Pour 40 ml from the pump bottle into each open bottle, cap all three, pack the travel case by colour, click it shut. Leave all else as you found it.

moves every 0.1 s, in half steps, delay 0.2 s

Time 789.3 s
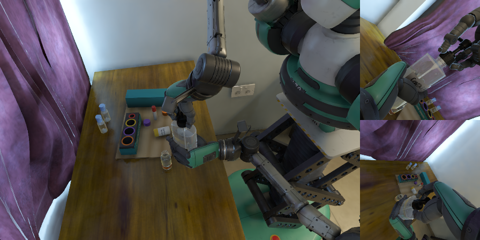C546 R499613362505600503433501574031t515523624i524568625m506568625r490540566l478539559e526541422 L489638368420498560560501580013t516478623i520444627m504457624r488454621l473442609e586640289

Rt500499500i500495500m500495500
Rt500501500i499499500m500499500
Rt501512498i499495499m500496498r500500499l501500499 Lt505470492l497500500
Rt502524494i498491497m500492496r500500497l501500497
Rt503530490i498487495m500488494
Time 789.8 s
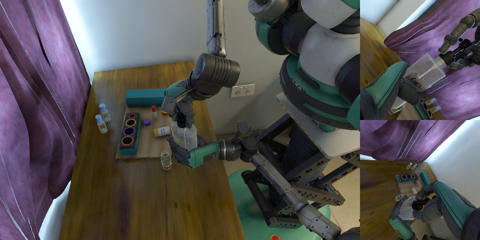C546 R499613362505600503433501574028t515522624i524565626m506565626r490540566l478539559e526541422 L489638368420497560560501580013t516478623i520444627m504457624r488454621l473442609e586640289

Rt503528490i498487495m500487494r500500497 Lt504470492l502502500
Rt503529490i498485495m500485494r500500497l500500498
Rt503528490l500500498 Lt505470492l499502500
Rr500500497l500501498
hold
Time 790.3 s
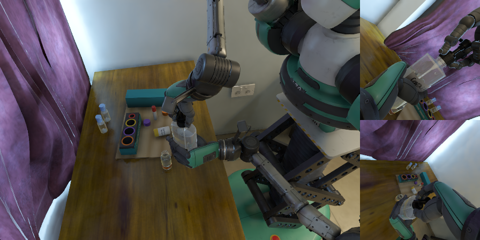C546 R499613362505600503433501574024t515526624i524564625m507565625r490540561l479540555e526541422 L489638368420498560560501580013t516478623i520444627m504457624r488454621l472443609e586640289

Rr500501497l500501498 Ll500502500
hold
hold
Rr500501498l500501498 Lt504470492l500503499
hold
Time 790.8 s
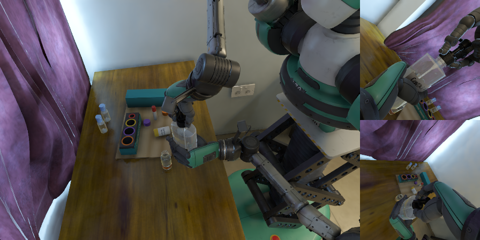C546 R499613362505600503433501574024t515526624i525564625m507565625r490541558l479541553e526541422 L489638368420498560560501580013t517478623i519444627m504457624r488454621l470444610e586640289

hold
Rt504529490r499502499
Ll501503500
hold
hold
